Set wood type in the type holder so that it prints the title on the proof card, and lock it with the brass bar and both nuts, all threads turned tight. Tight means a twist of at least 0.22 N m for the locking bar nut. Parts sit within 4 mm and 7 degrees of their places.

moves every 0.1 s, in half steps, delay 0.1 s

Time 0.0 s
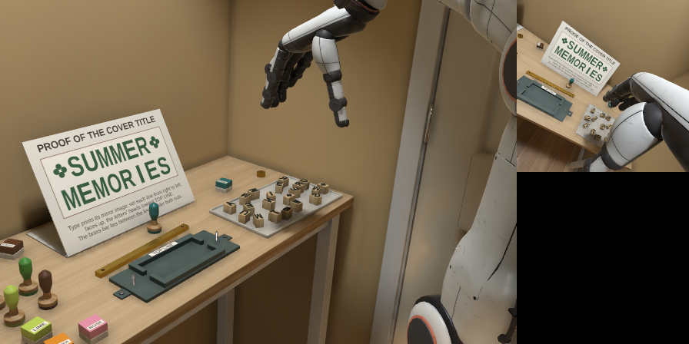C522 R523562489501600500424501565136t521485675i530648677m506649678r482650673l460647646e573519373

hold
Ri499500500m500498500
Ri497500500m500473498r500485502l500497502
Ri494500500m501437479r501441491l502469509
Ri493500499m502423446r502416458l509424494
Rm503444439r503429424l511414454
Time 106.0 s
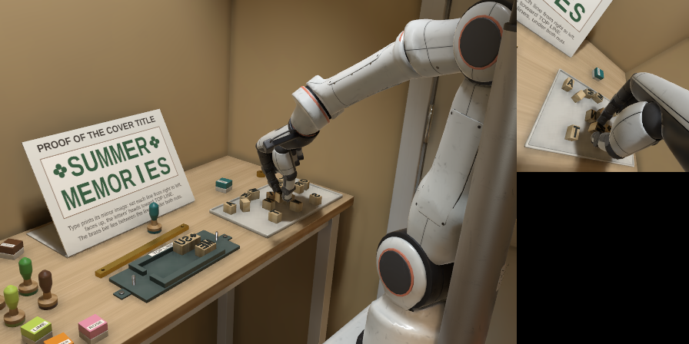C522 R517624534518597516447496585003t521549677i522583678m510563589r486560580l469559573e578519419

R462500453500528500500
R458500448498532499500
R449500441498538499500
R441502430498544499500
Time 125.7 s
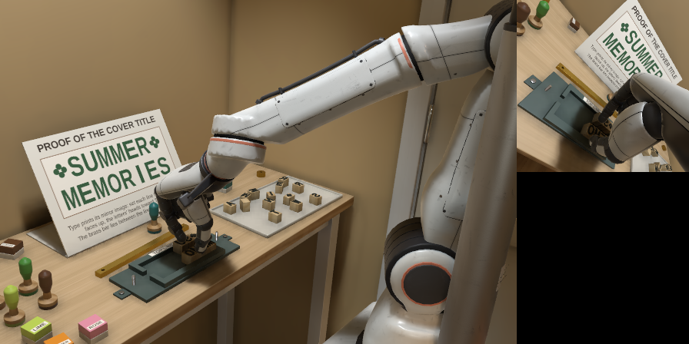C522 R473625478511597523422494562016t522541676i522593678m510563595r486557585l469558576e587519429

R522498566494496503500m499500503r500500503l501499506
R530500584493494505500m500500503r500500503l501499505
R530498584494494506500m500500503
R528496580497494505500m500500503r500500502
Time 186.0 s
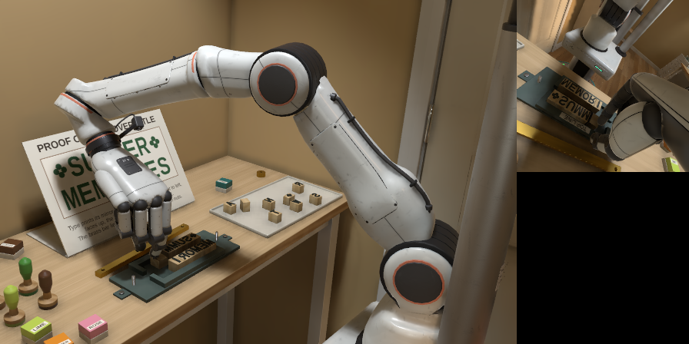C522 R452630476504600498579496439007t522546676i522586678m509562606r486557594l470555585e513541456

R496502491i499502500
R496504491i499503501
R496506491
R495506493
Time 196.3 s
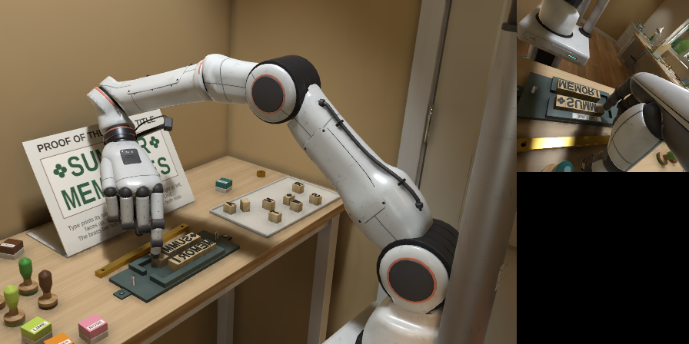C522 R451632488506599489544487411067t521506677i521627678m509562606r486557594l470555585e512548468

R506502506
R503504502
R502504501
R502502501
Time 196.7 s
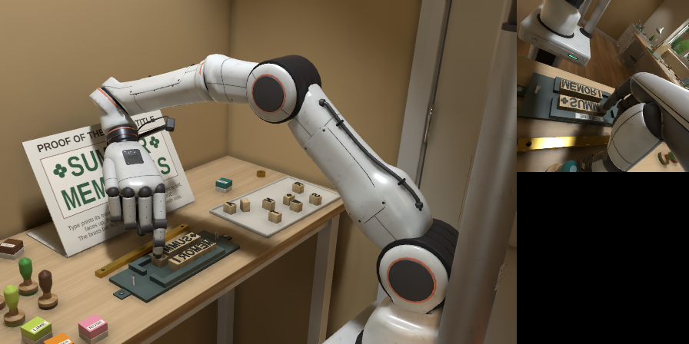C522 R451632488506599488544487411068t521506677i521628678m509562606r486557594l470555585e512549469

hold
R501502498i500499500
R500500496
R499500493
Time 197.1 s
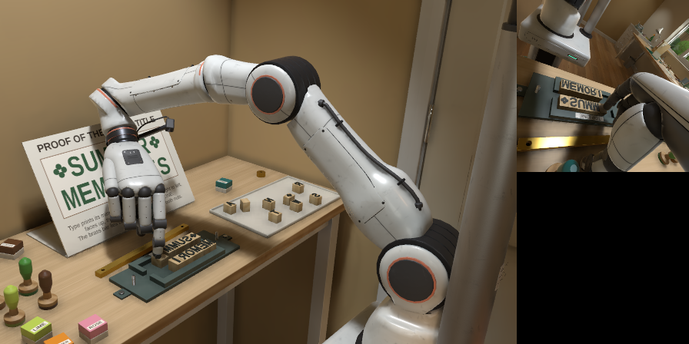C522 R451632488506599488544486411068t521506677i521628678m509562606r486557594l470555585e512549469

R498500492i500499500
R497500494
hold
R501500498
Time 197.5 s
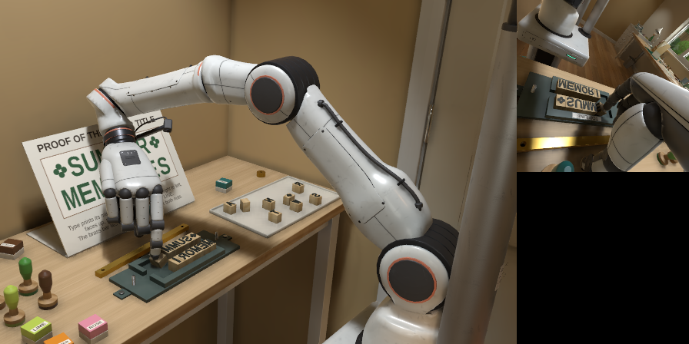C522 R450632487506599488544487411068t521506677i521628678m509562606r486557594l470555585e512549468

Ri501498500
hold
hold
R499500497
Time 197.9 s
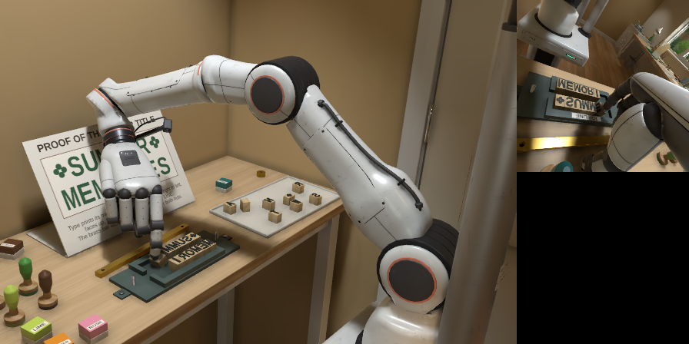C522 R450632487506599488544487411067t521506677i522627678m509562606r486557594l470555585e512549468

R499500495i500498501
R498500492
R497500494
R497500494
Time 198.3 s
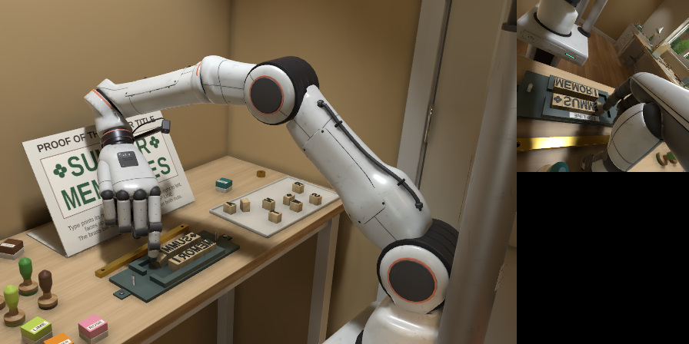C522 R449633485506599489544487411067t521506677i522626679m509562606r486557594l470555585e511549467

R498500492i500500499
R497500489
R494500490i500501500
R495500493
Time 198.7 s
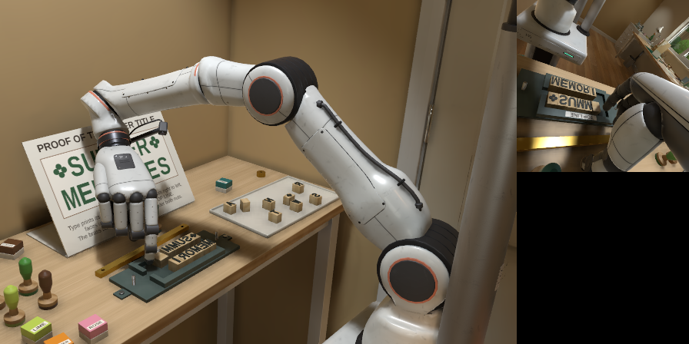C522 R448633483506599489544487411067t521506677i522626678m509562606r486557594l470555585e511549467

R497498494
R498496492
R498496492
R500494491
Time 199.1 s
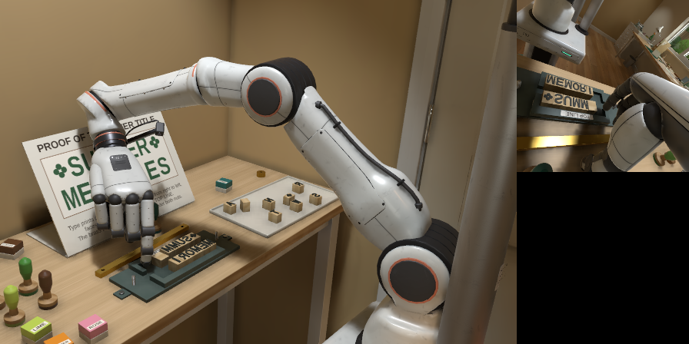C522 R446633482506599489544487411067t521506677i522627678m509562606r486557594l470555585e510549466

R505492491
R514488492
R519486495
hold
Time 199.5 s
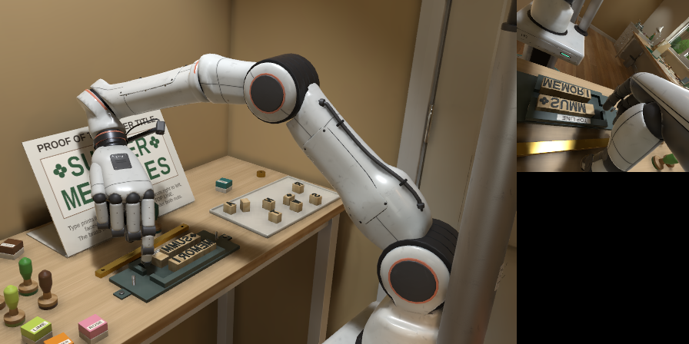C522 R448631480506599489544487411067t521506677i522627678m509562606r486557594l470555585e512546465

R506496501
hold
R503498499
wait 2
R503498506
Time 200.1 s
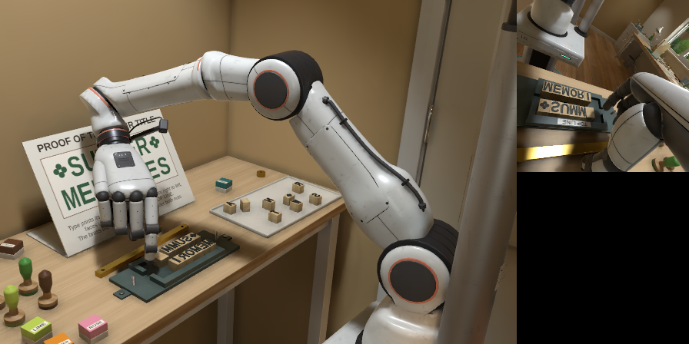C522 R449631480506599489544487411067t521506677i522627678m509562606r486557594l470555585e513546465

R505500515
R511500525
R512500532
R510500531
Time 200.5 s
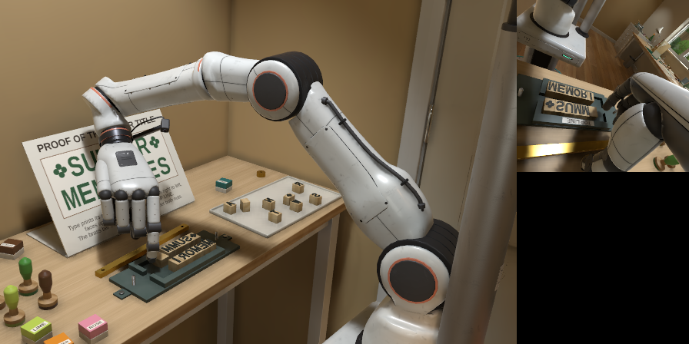C522 R450631484506599489544487411067t521506677i522627678m509562606r486557594l470555585e513547467

R508500523
R506504513
R504506505
R503506499
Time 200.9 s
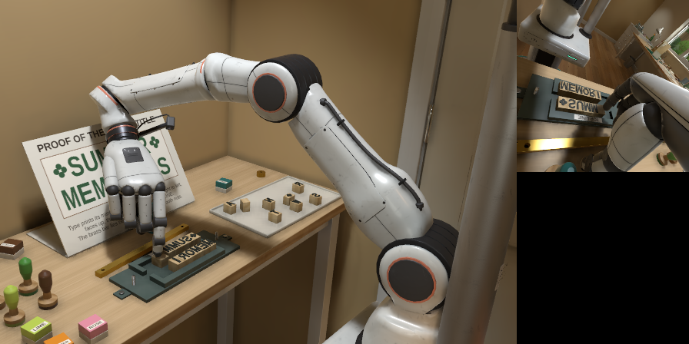C522 R451632488506599488544487411067t521506677i522627678m509562606r486557594l470555585e513548469

R501504498
hold
R501502498
R500500496
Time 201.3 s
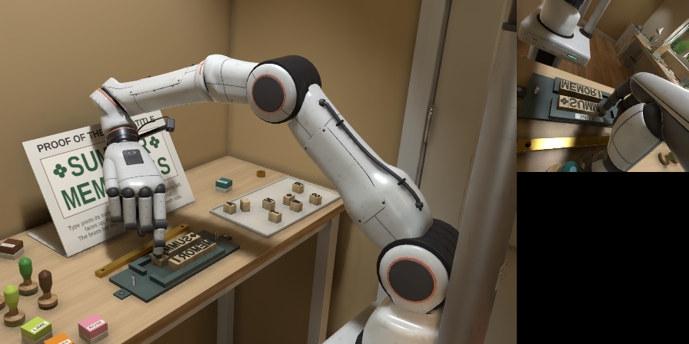C522 R451632488506599488544487411068t521506677i522627678m509562606r486557594l470555585e512549469

R499500495
R496500491i499500499
R496502491
R496502491
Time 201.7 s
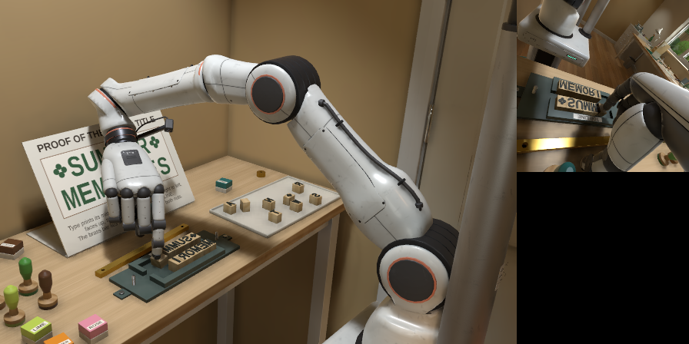C522 R451632487507599488544486411068t521506677i521627678m509562606r486557594l470555585e512549468

R497500494
R497500494
R498500492i501500501
R498502492
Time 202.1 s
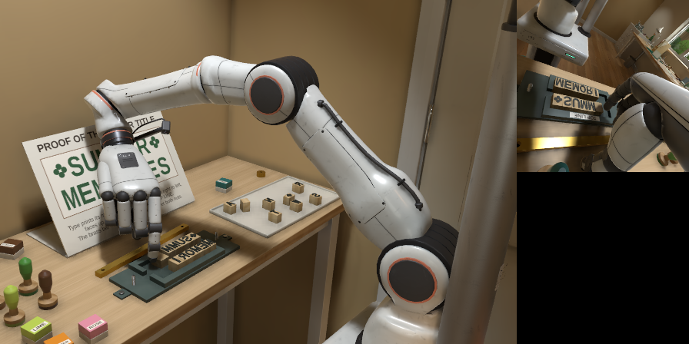C522 R449633485506599489544487411067t521506677i521627677m509562606r486557594l470555585e511549467

R497502494
R499500497
hold
hold
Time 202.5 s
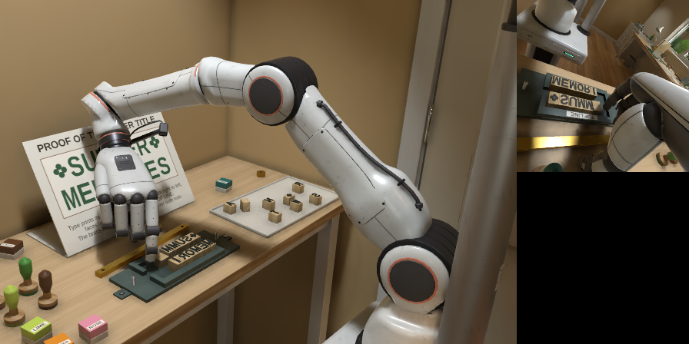C522 R448634484506599489544487411068t521506677i522627678m509562606r486557594l470555585e511549467

R503492499
R504486500
R506484506
R509488512
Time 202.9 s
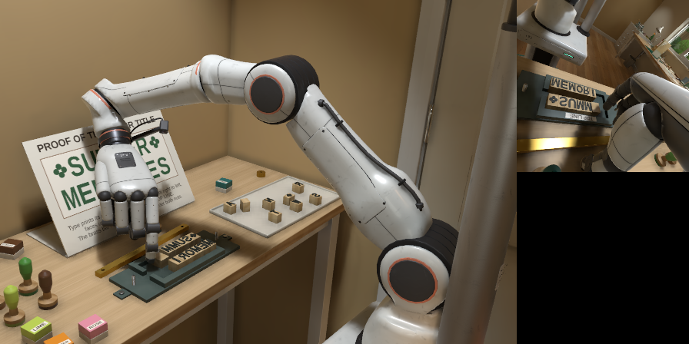C522 R449631484506599489544487411068t521506677i522627678m509562606r486557594l470555585e512548467

R512494519
R516500521
R513504514
R507506504
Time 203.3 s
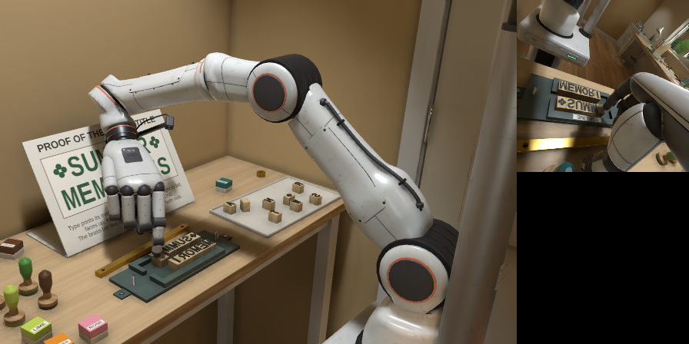C522 R451631488506599489544487411068t521506677i522627678m509562606r486557594l470555585e513548468

R502508501
R502506501
hold
R499502495i500499500
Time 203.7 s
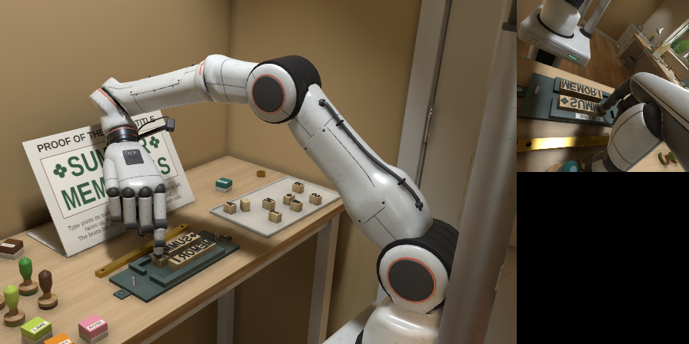C522 R451632488506599488544487411068t521506677i521628678m509562606r486557594l470555585e512548469

R484504472
R469504450
R477500455
R497488477
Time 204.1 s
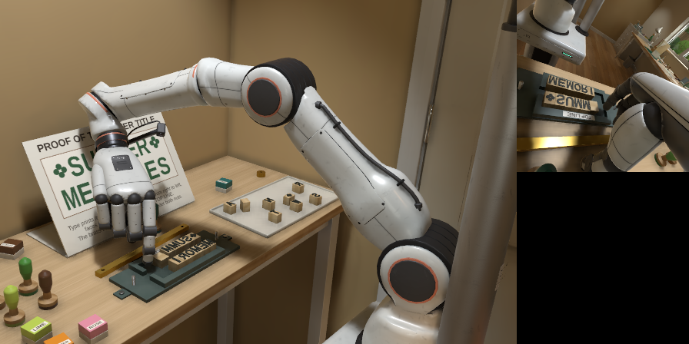C522 R446633481507599489544487411067t521506677i522627678m509562606r486557594l470555585e510549466

R511484493
R517484498
hold
hold
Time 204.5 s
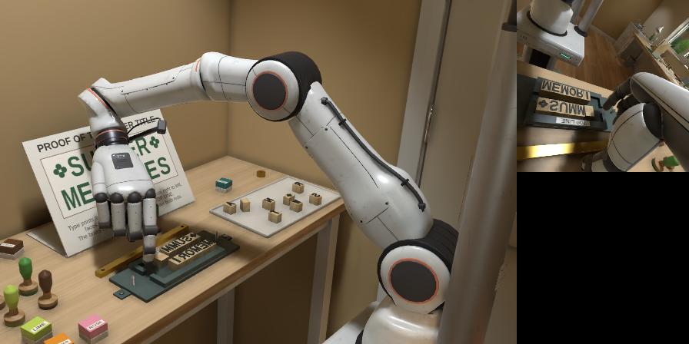C522 R448631480506599489544488411067t521506677i522627678m509562606r486557594l470555585e512546464

hold
R507498508
R511498518
R513498533
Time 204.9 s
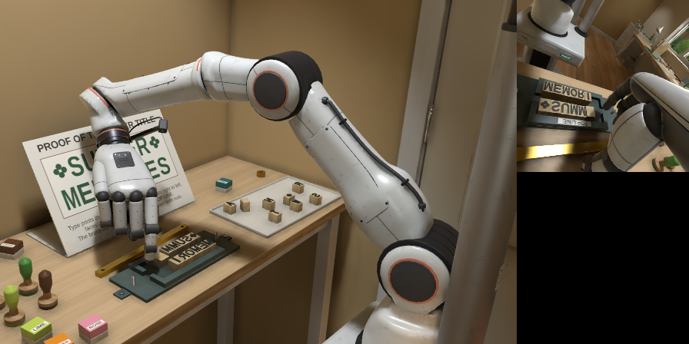C522 R449631482506599489544487411067t521506677i522627678m509562606r486557594l470555585e513546465

R516498541
R516500541
R513502530
R507506516
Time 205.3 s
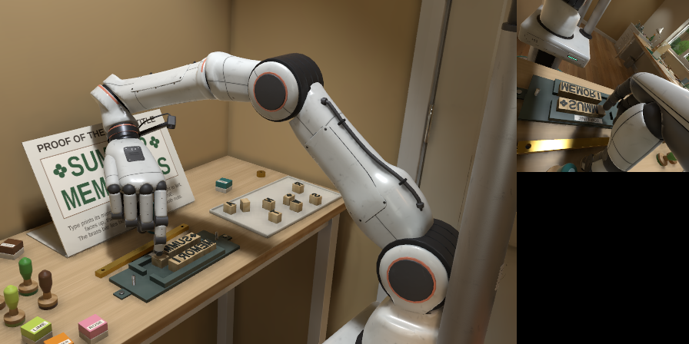C522 R452631489506599488544487411067t521506677i522627678m509562606r486557594l470555585e513548468

R504508505
R503508499
R503504499
R503504499
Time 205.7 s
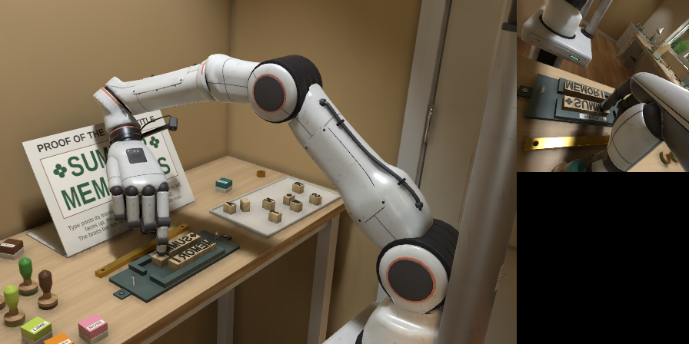C522 R452632490506599488544487411067t521506677i522627678m509562606r486557594l470555585e513549470

R501504498
R499504497
R499504495
R497502489i499500500
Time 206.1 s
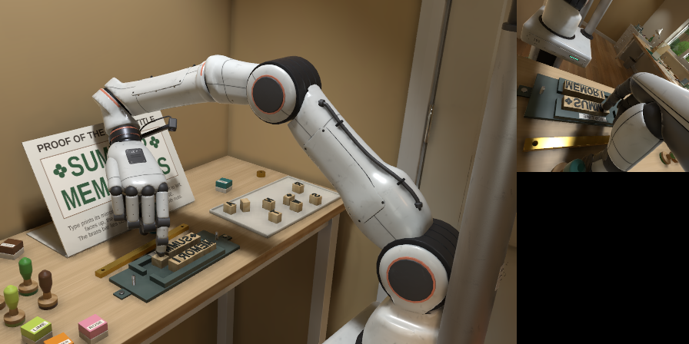C522 R452632490507599488544486411068t521506677i522628678m509562606r486557594l470555585e512549470

R496502486i499499500
R496502484
R496502484i500498500
R499502481i500498500
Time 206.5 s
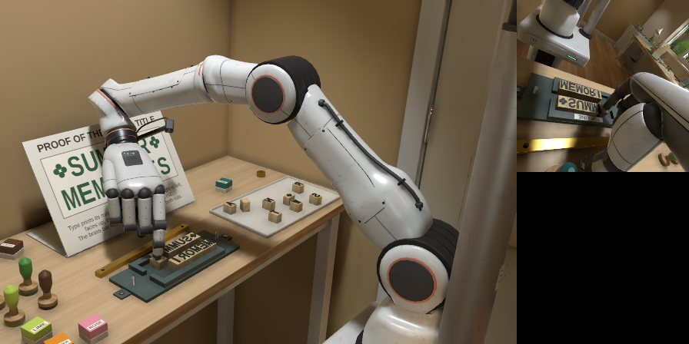C522 R451632486507599488544486411068t521506677i521628678m509562606r486557594l470555585e512549468

R504502481
R505502482
R504502484
R504502489i500499501
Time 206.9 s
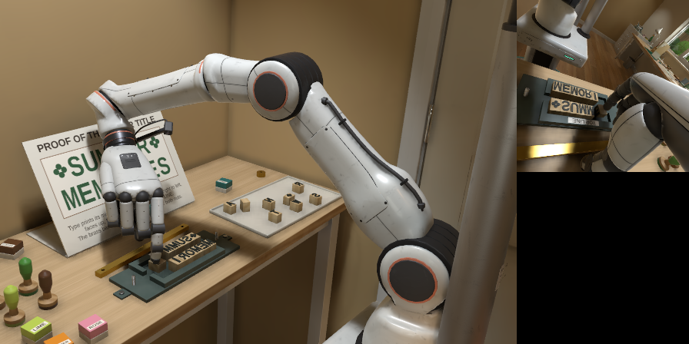C522 R451632483507599488544486411067t521506677i521627678m509562606r486557594l470555585e513547467

R504502493
hold
hold
R502498501i501497500
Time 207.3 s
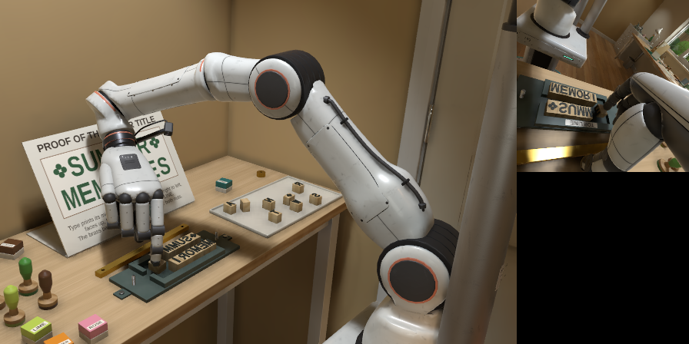C522 R451632482507599488544486411068t521506677i521628678m509562606r486557594l470555585e513546466

R503492499
R505484496
R508480491i500501500
R512480486
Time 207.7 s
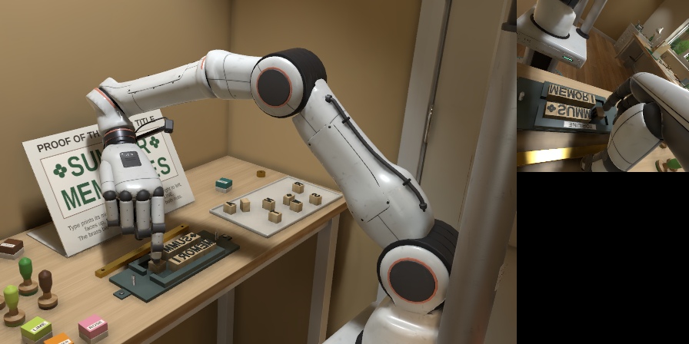C522 R452630481506599489544487411066t521506677i522625678m509562606r486557594l470555585e514545465

R515484486
R512490491i500501500
hold
hold
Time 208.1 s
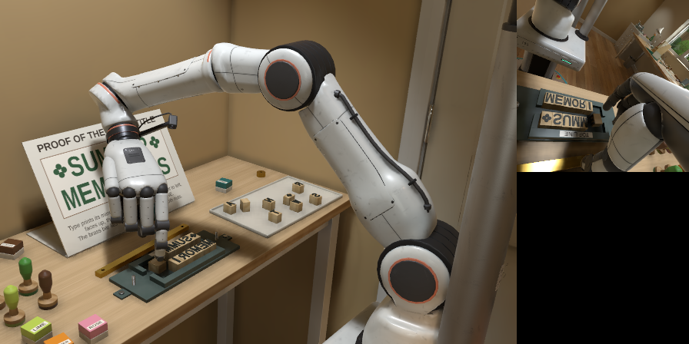C522 R454628479506599489544488411067t521506677i521627678m509562606r486557594l470555585e517541463

hold
R499502506
R498504512
R496508523
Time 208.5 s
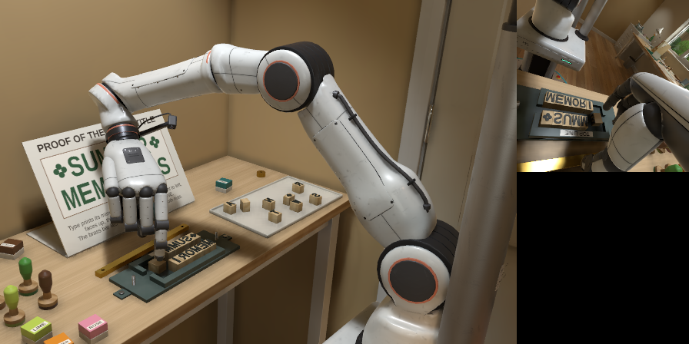C522 R453628480506599489544487411067t521506677i521627678m509562606r486557594l470555585e516543464

R495510529
R494510527
R496510519
R501508507
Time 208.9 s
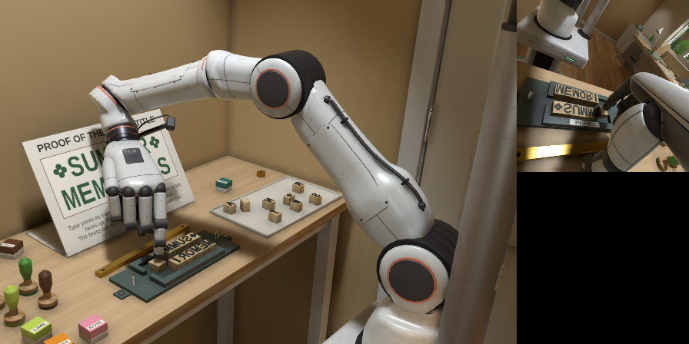C522 R452631486506599488544487411067t521506677i521627678m509562606r486557594l470555585e513547467

R501508503
R503506499
R503506499
hold
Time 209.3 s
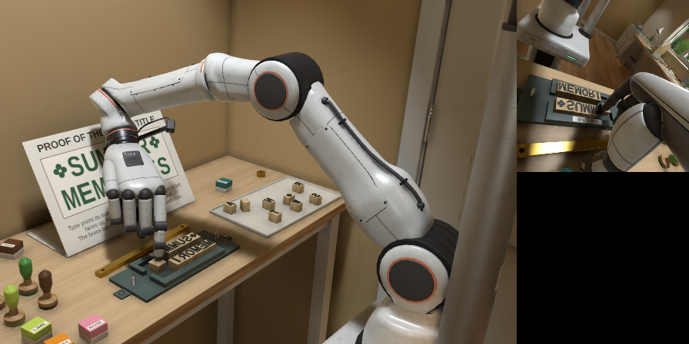C522 R452632486506599488544487411067t521506677i521627678m509562606r486557594l470555585e513547467

R501504498
R500504496i500499500
R500504491
R501504482
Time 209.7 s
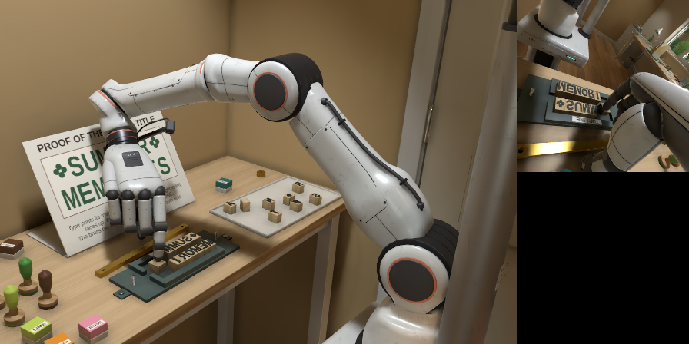C522 R452632485507599488544486411068t521506677i522627678m509562606r486557594l470555585e513547468

R499504477
R499504481
R502504488
R503502495
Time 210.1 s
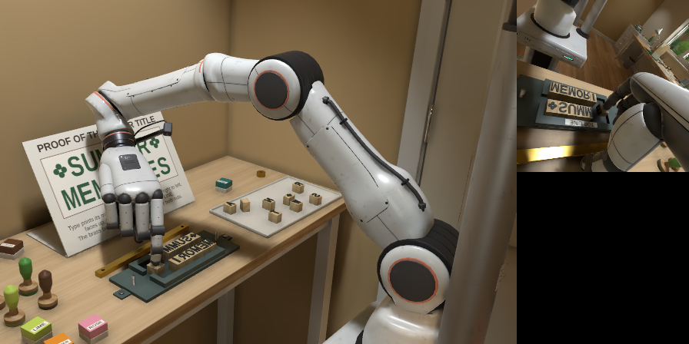C522 R451632481507599488544486411068t521506677i521628678m509562606r486557594l470555585e513546466

R501500498i500498500
R503496499
R504490498
R507482495
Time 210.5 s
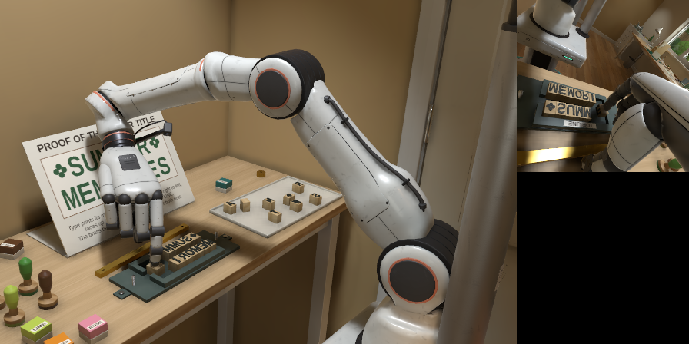C522 R451632481506599488544487411067t521506677i521626678m509562606r486557594l470555585e514545465

R514478492i500501500
R519480488
R519484488
R512490491
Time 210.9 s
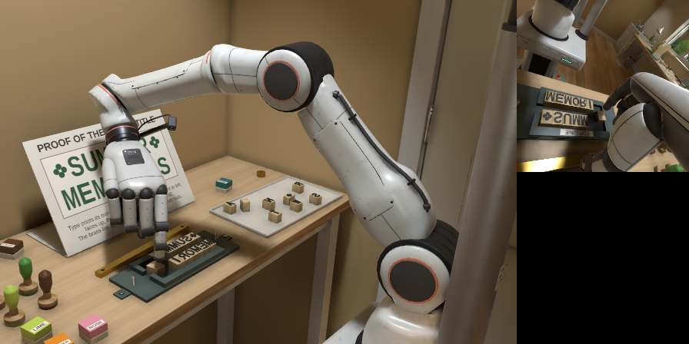C522 R454628479506599489544488411067t521506677i521627678m509562606r486557594l470555585e517541463

hold
hold
hold
R503498499499498502500t500506500i500494500
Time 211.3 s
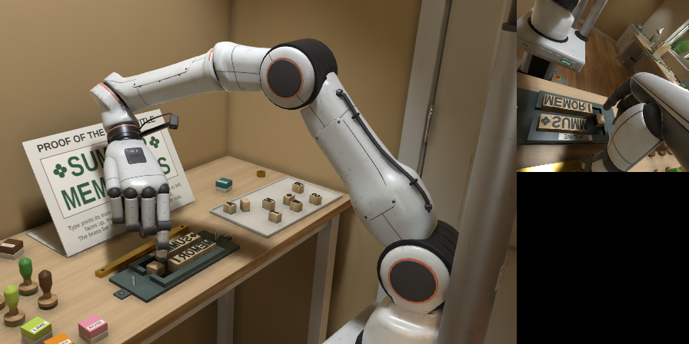C522 R455628478506599489544487411067t521506677i521627678m509562606r486557594l470555585e518541462

R505498499498496503500t500511500i500488500
R506496497499492506500t500512500i500488500
R507496495497490510500t500511500i500488500
R508498491496488511500t500510500i500488500
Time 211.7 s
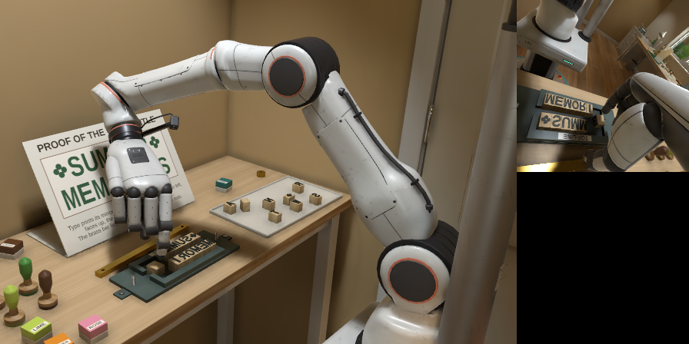C522 R455627477502599487550488414048t521518677i521614678m509562606r486557594l470555585e519539461

R509498492496486511500t500509500i500488500
R509496492496484511500t500509500i500488500
R508496493496486511500t500509500i500488500
R509496492496486511500t500510500i500489500
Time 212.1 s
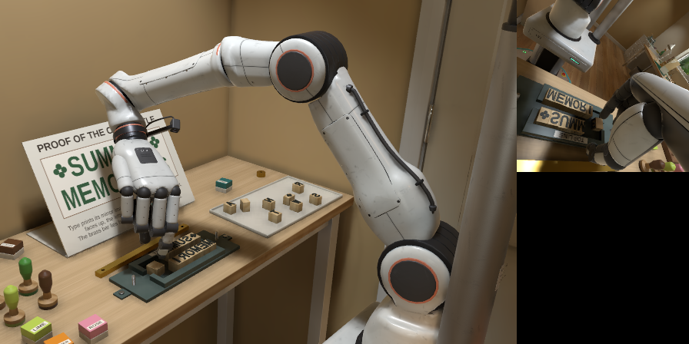C522 R456627475494599484560490420029t521530677i522599678m509562605r486557594l470555585e522536460

R509496492494486510500t500511500i500495500
R507498492494486510500t500500499
R508498493494486510500t500503499i500494499m500500498r500500498l501501498
R508496493494484510500t500501500i500497500m500500501r499500500l501500500
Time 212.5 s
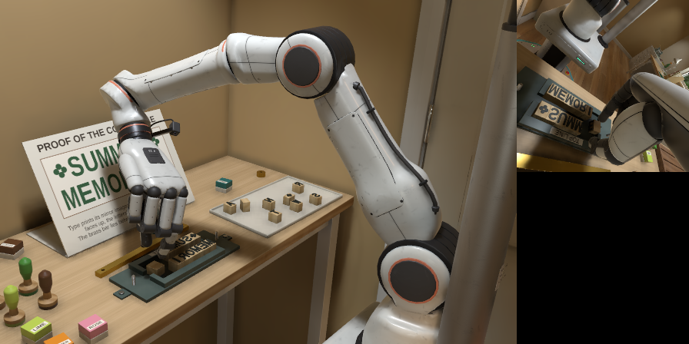C522 R457627473488597479569493428020t521536676i522593678m509562605r486557593l470555584e524535458

R508496493492484509500m500500501r500500501
R508498491492486509500t500503500m500500501r500500501l500500501
R508498493492486509500t500501500i500498500
R508498493492484509500t500505499i500495498m500500498r500500498l500501498
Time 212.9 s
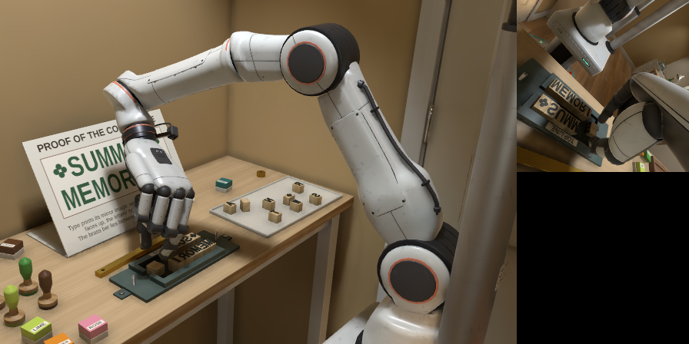C522 R458626471484595472576494436016t522539676i522591678m509562606r486557594l470555585e525534458

R508498493492486509500t500499500i500500499m500501500r500500499l501500500
R506500494493488508500t499502500i499502500m500500501r500500501
R505500496494490506500m500500501r500500501l500500501
R504504498
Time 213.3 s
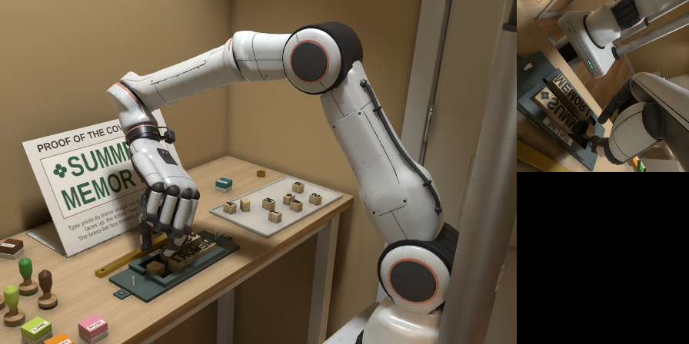C522 R459626470481592465583496444014t521541676i522590678m509562606r486557594l470555585e526533458

R504504498
R503504499
R503502499
Ri501500500m499500500
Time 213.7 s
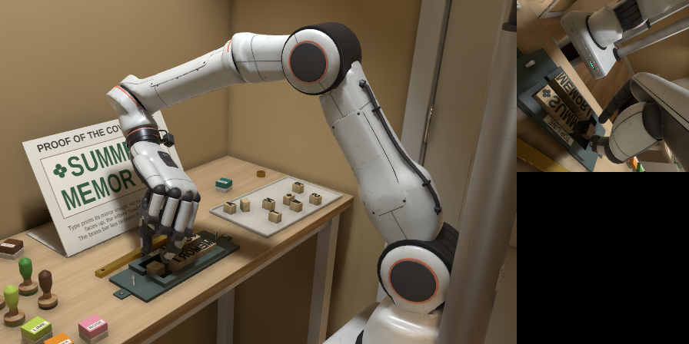C522 R459627469481591464584496445013t521542676i521591678m509562606r486557594l470556585e526533458

hold
hold
R503498499500498500500
hold
R503502499
